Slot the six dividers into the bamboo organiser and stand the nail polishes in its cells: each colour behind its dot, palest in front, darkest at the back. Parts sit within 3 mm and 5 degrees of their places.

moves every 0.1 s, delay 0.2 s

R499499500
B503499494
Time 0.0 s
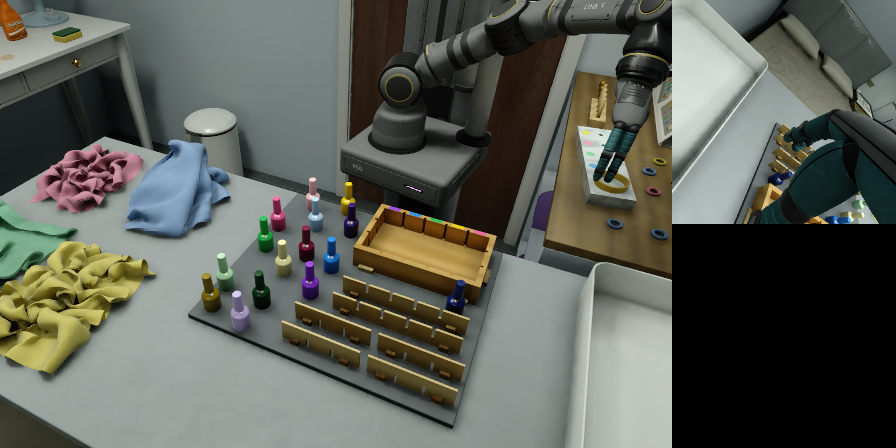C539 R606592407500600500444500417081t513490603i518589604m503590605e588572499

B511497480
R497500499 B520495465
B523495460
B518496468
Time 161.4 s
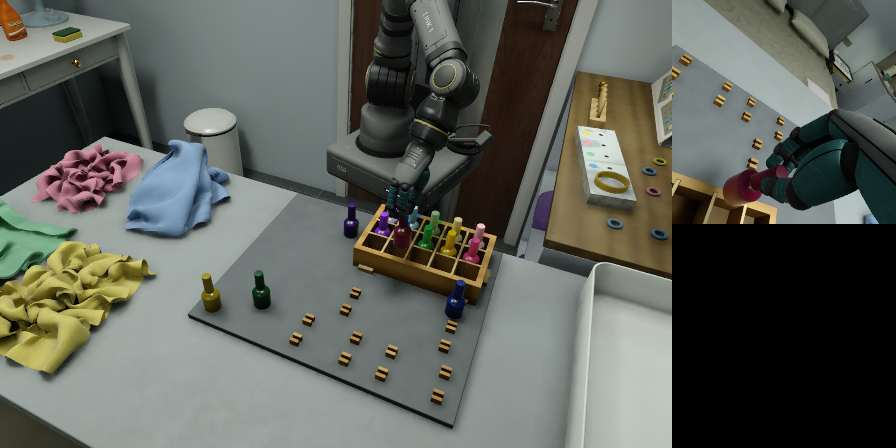C539 R535621411500600500430500429007t513530604i520549605m506551605e532545504

R557510484
R542516488
R526519493
R511514497
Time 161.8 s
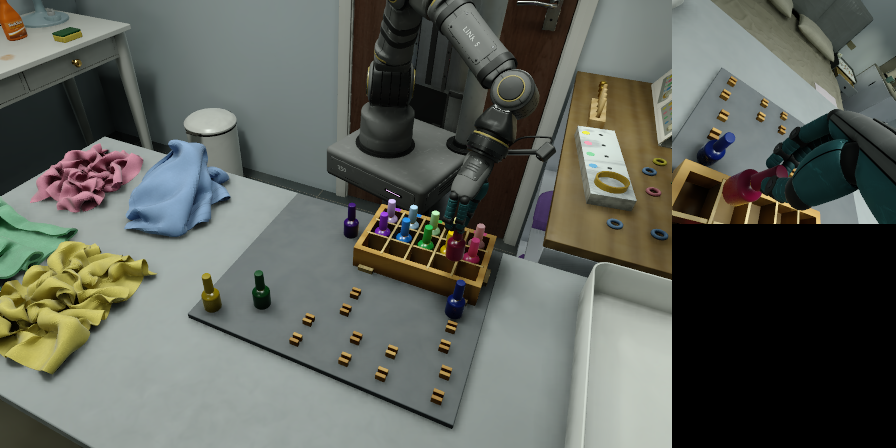C539 R556623405500600500430500429007t513530604i520549605m506551605e534549491

R503507499
hold
hold
hold
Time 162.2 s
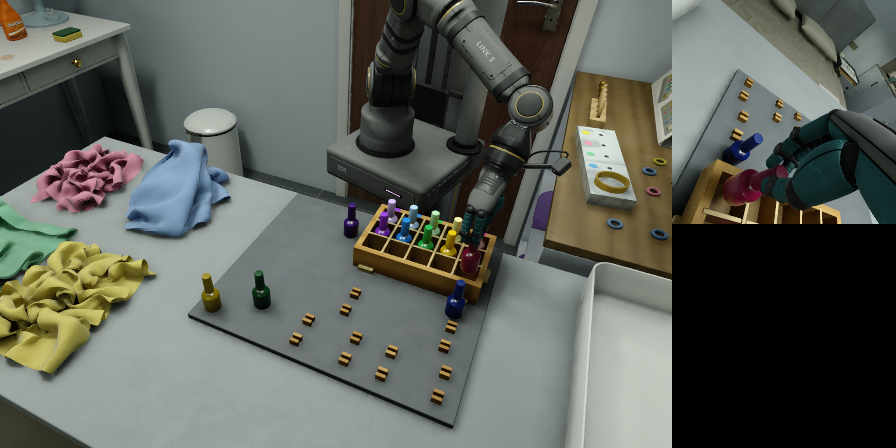C539 R561627403500600500430500429007t513530604i520549605m506551605e536552485

R499504500502500500500
R499510500504500501500m499492496
R499521500
R499529501
R499528501
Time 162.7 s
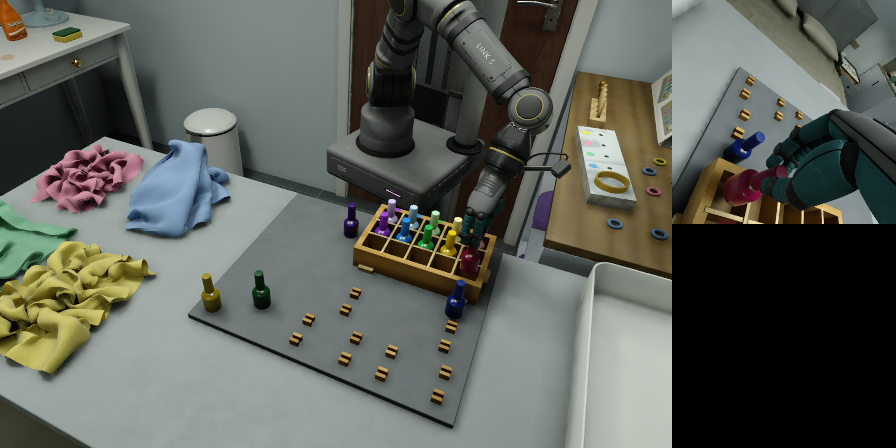C539 R561629403500600501430501429007t513530604i520549605m506551605e536553484

R499521501
R499511500
hold
hold
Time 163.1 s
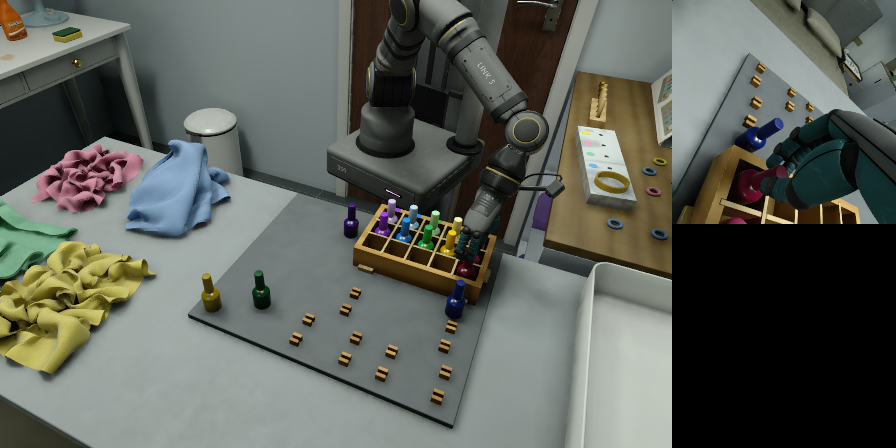C539 R561638404499600503430502429007t513530604i520549605m505551605e537555480

hold
R499500500t500507498i499497499m500496498
R499501500t499500500i500499500m500499500
Rt500499500i500501500m500501500
R499499501t500499500i500502500m500502500
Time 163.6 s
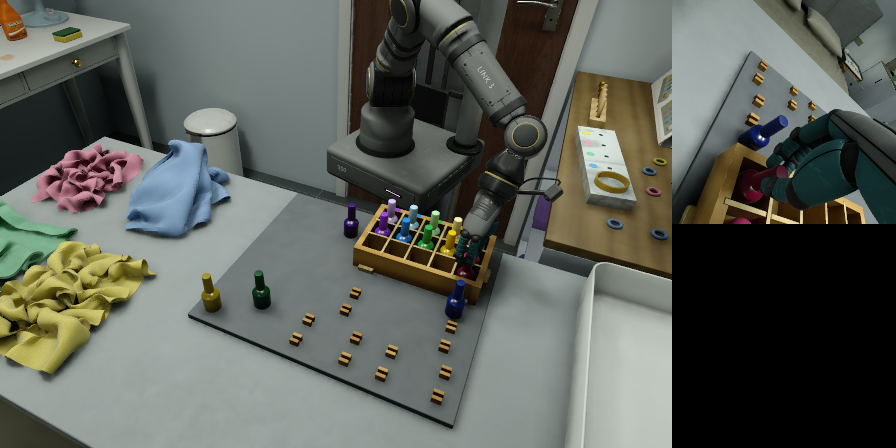C539 R561639403499600503430502429008t513530605i520549605m505551605e537556480

R499491501t500499500i500503500m500503500
R498481500t500498500i500503500m500503500
R493472499t500493499i500506500m500506500
R485468499m500504500
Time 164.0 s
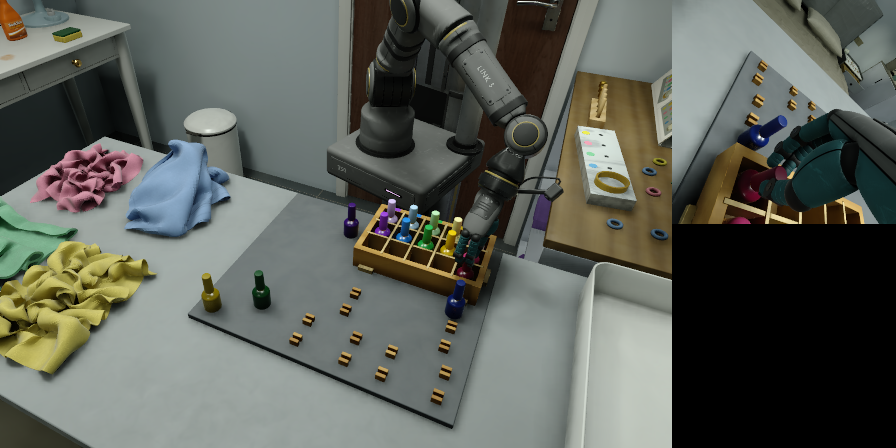C539 R561638404499600503430502429012t513528605i520552605m505553605e537556480

R468474497t500495500
R452482496
R439492494
R434497494499500500500
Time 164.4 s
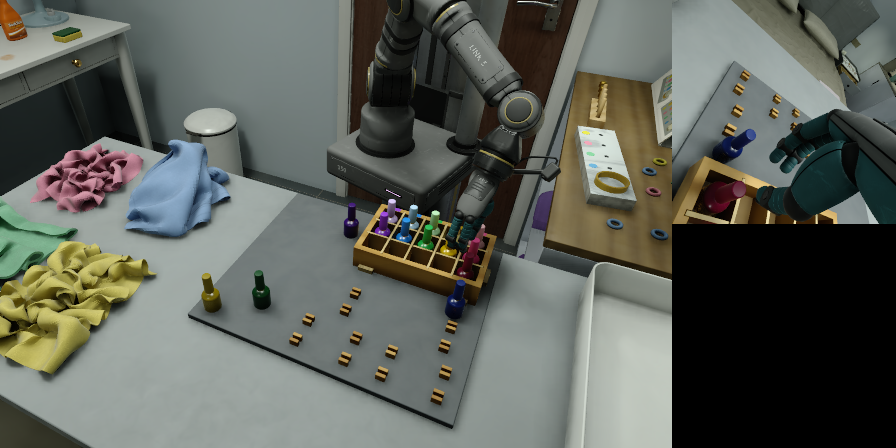C539 R555629403499600503430502428024t513521604i520557605m505558605e535552485

R433500493
R432501494
R432503494
R432504494
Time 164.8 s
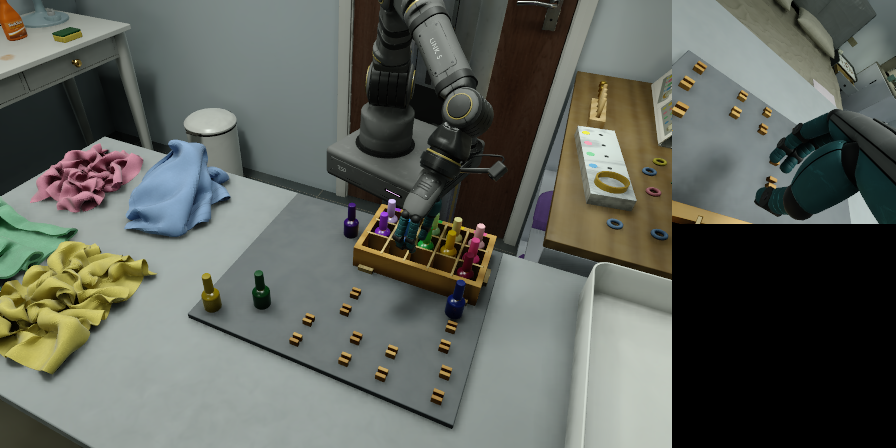C539 R532627400499600502430501428024t513521605i520557605m505558605e530550489

R432505494499500500500
R432505494
R432505494
R433505494499500500500
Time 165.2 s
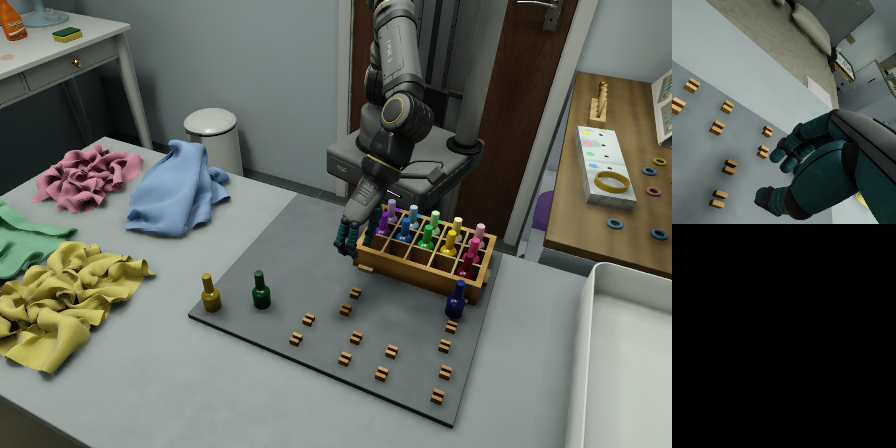C539 R509629397499600502430501428024t513521605i520557605m505558605e524550490

R433506494
R433507494
R433507493499500500500e467518491
R433508494
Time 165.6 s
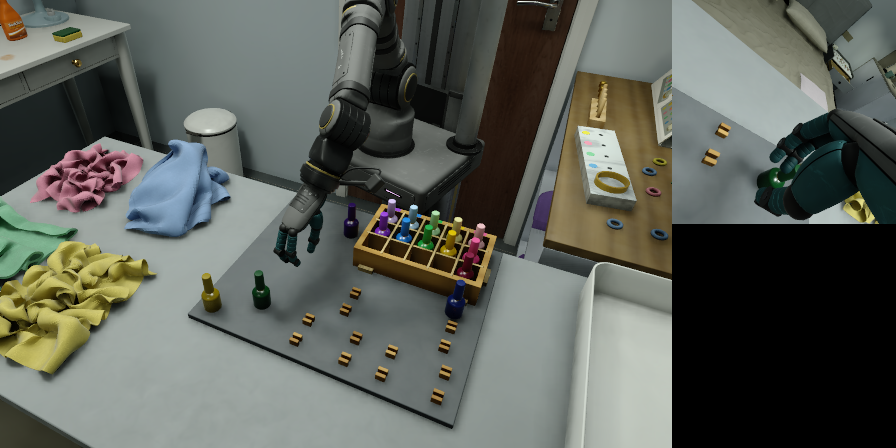C539 R486631395500600502430501428024t513521605i520557605m505558605e516553487

R434508494
R437508494498500500500
R446506495
R457505497
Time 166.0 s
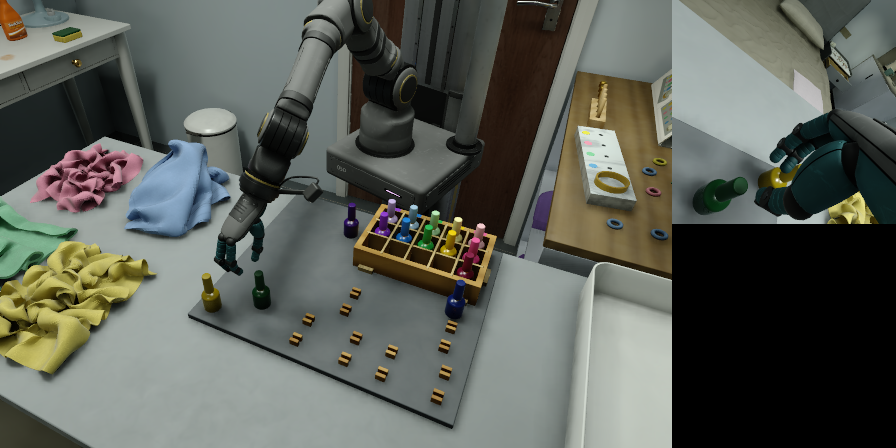C539 R463634392500600501430501428024t513521605i520557605m505558605e505560483

R474503498
hold
hold
hold
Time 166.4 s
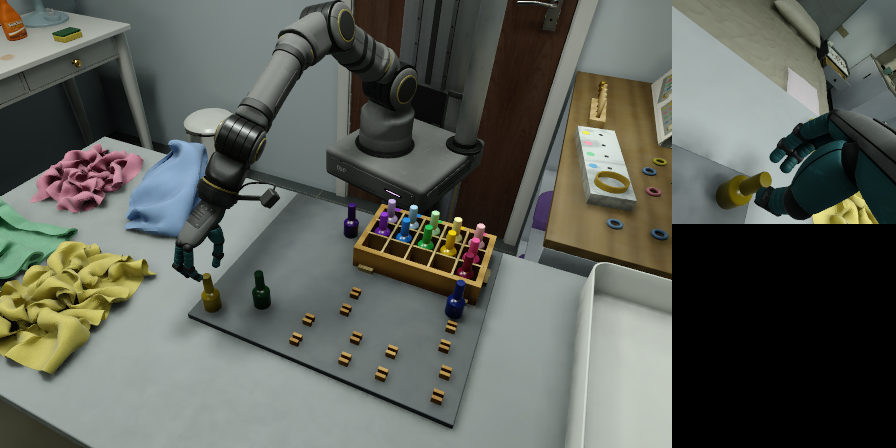C539 R449636391500600500430500428024t513521605i520557605m505558605e497568481

hold
hold
hold
R501499501
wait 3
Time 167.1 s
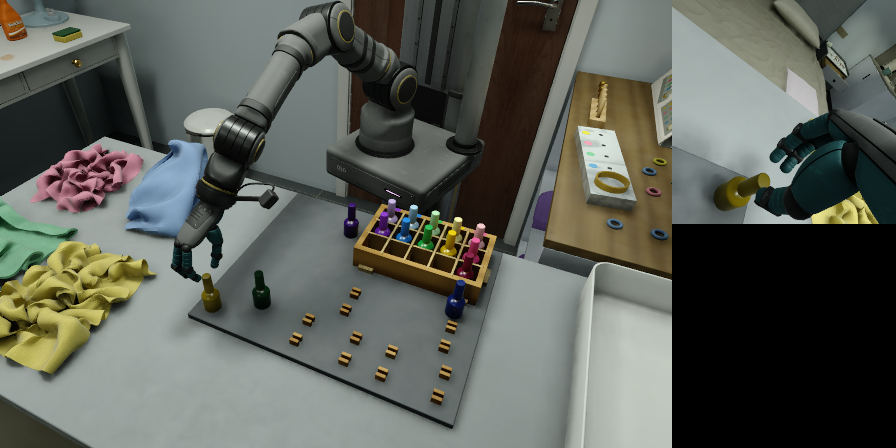C539 R449636390500600500430500428024t513521605i520557605m505558605e496569480

R500507500t500504500i500498500m500498500
R500514500t500506500i500496500m500495500
R500517500t500506500
R500514500t500505500i500496500m500495500
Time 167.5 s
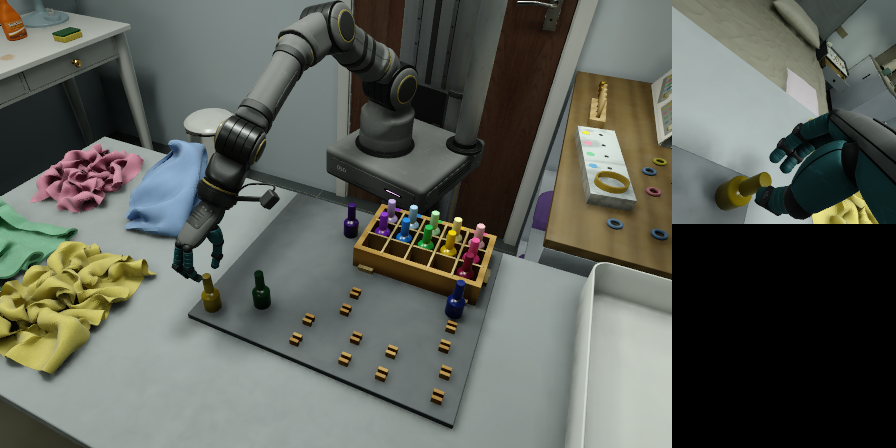C539 R449637391500600500430500428022t513522605i520556605m505557605e496568481

Rt500505500i500496500m500495500
Rt500505500i500496500m500495500
R499501501t500500499i500496500m501500500
Rt500500499i500496500
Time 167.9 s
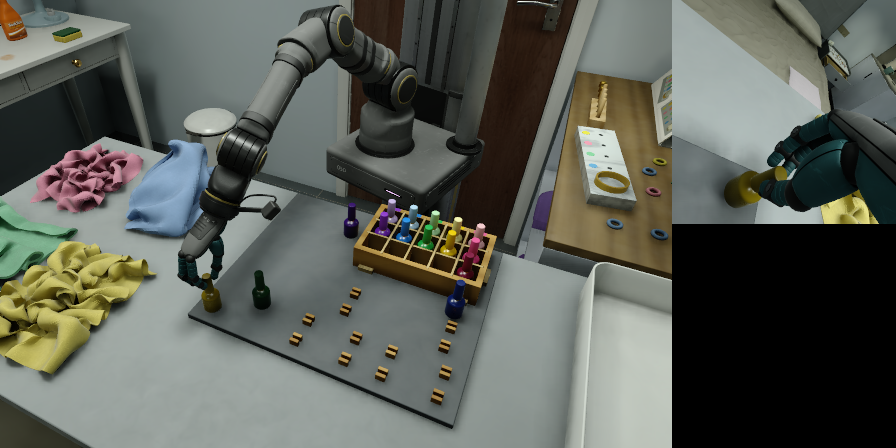C539 R449641390500600500430500428011t513528605i520552605m505551605e496570479

hold
R499498500t500508499i499499500m499496499
R499490500t501512497i499498499m499494498
R499479500t501512497m499494498
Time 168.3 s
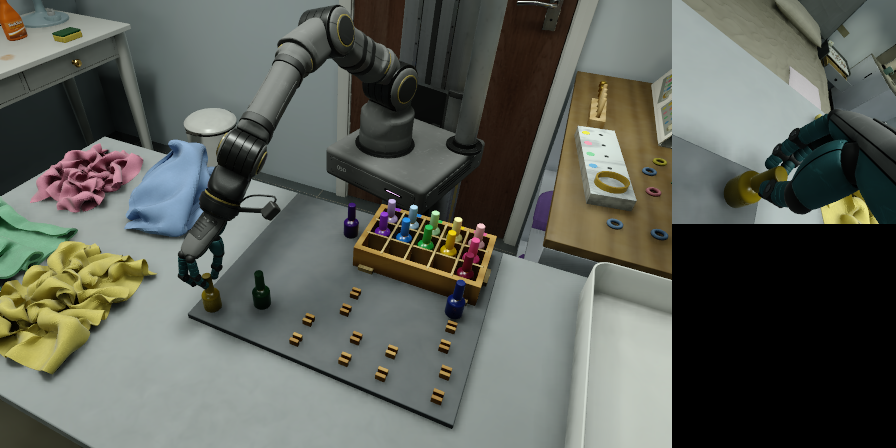C539 R449641391500600500430500428010t513527604i520549606m506552605e496570479

R500463500i499496498m500494498
R502452501
R507451502t500510497m500493497
R516459503
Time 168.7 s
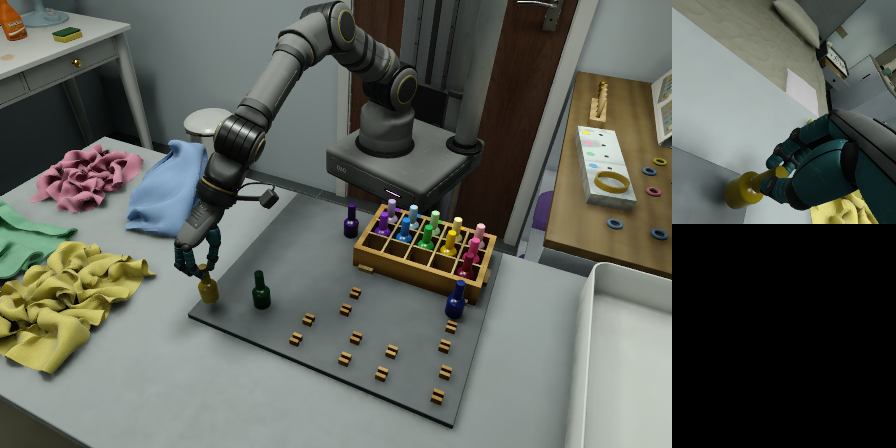C539 R449633390500600500430500428007t514530604i520549605m505551606e497568480

R534472506
R550484508
R562492510
R566498511t499511496m499491496e530476517
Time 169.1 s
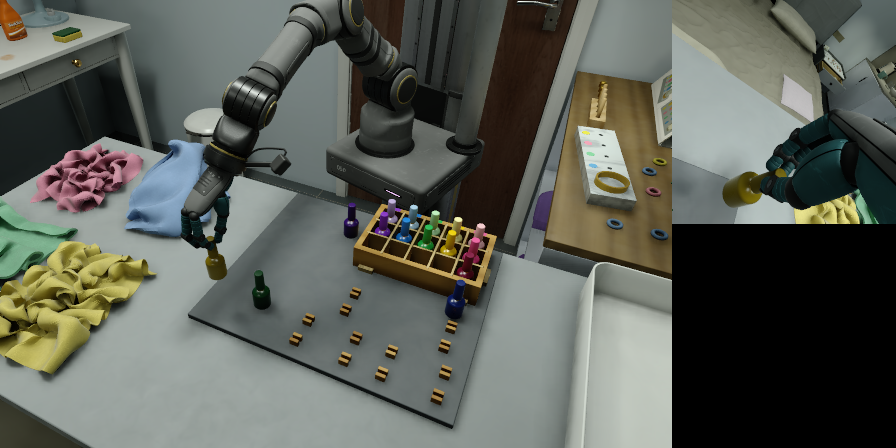C539 R456620392500600499430499428007t514530604i519547604m505552606e501562484

R567501511501500499500t499513496i500497499
R566503511t499513495m500490496
R567503511
R566504511
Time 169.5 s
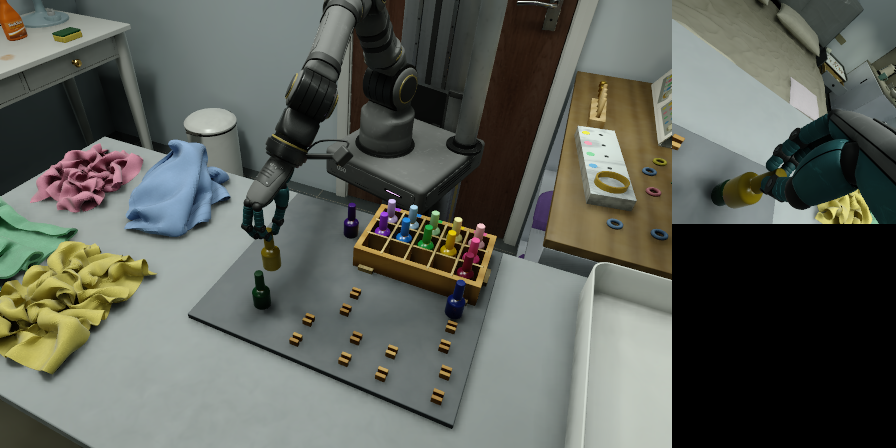C539 R479619396500600499430499428006t514531604i520547604m505552606e511553490

R566505511
R566506511
R566507511
R566507511
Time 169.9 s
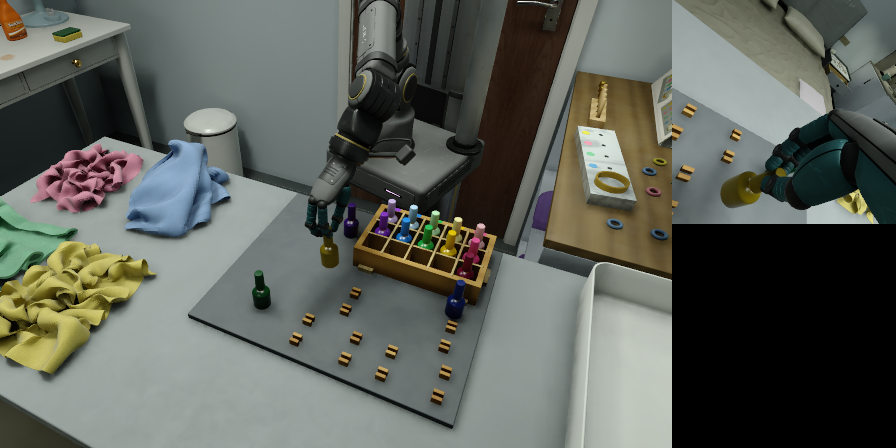C539 R502621400500600500430500428006t514531604i520547604m506552606e521549494

R566507511
R565508511
R565508510t498512496i499498500m499489495
R562508510
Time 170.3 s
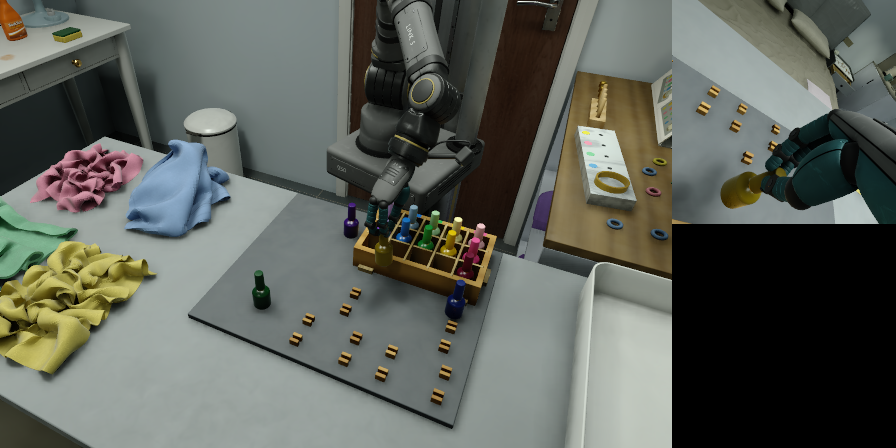C539 R526624404500600500430500428006t514531604i520547604m506552606e527547496

R553507508
R541505507
R525503504
hold
